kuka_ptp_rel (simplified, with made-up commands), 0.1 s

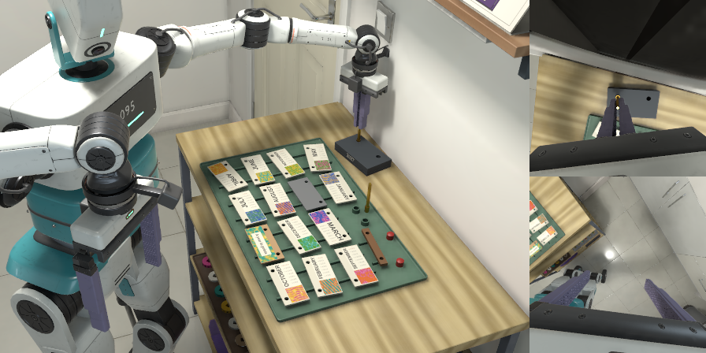R joints -12 127 32 104 -51 95 -150, 372 -347 405, 0 0 -100, 0 -100 0, 128. L joints 64 71 -69 45 -94 80 -140, 418 689 88, 2 3 -100, 93 -38 1, 6. Torso joints 393. Base. Camera 837 -898 1149, -32 72 -61, 91 41 0

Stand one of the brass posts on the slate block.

L: PTP_REL {A1 -0.14, A2 -0.07, A3 -0.02, A4 -0.10, A5 0.06, A6 -0.15, A7 -0.03}
L: GRIP(0.0)
